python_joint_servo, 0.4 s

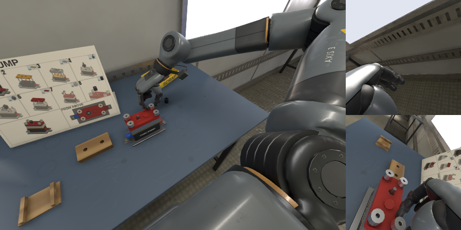R joints 117 89 -125 111 -36 46 116, 477 -159 937, 0 0 -100, 25 97 0, 11, tips 16 27 123, 25 64 125, 6 45 63, -14 43 56. L joints -35 59 64 135 61 -101 45, 312 566 1011, 0 1 -100, -70 -71 -1, 96, tips 17 13 122, 29 -106 123, 6 -107 125, -18 -107 121. Torso joints 532. Base. Camera 117 -41 1285, 57 -35 -74, -52 -85 0
right.servo_j([2.036, 1.557, -2.189, 1.944, -0.625, 0.795, 2.029])
right.gripper.move(0.011)
right.move_thumb(0.016, 0.027, 0.123)
right.move_index(0.025, 0.064, 0.125)
right.move_middle(0.006, 0.045, 0.063)
right.move_ring(-0.014, 0.043, 0.056)
left.servo_j([-0.617, 1.036, 1.123, 2.349, 1.056, -1.762, 0.778])
left.gripper.move(0.096)
left.move_thumb(0.017, 0.013, 0.122)
left.move_index(0.029, -0.106, 0.123)
left.move_middle(0.006, -0.107, 0.125)
left.move_ring(-0.018, -0.107, 0.121)
torso.move(0.532)
base.move(0.000, 0.000, 0.000)

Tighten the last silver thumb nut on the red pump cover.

right.servo_j([2.008, 1.532, -2.154, 1.909, -0.582, 0.864, 1.920])
right.gripper.move(0.015)
right.move_thumb(0.017, 0.025, 0.123)
right.move_index(0.025, 0.068, 0.125)
right.move_middle(0.006, 0.045, 0.069)
right.move_ring(-0.014, 0.042, 0.061)
left.servo_j([-0.617, 1.037, 1.122, 2.348, 1.056, -1.761, 0.778])
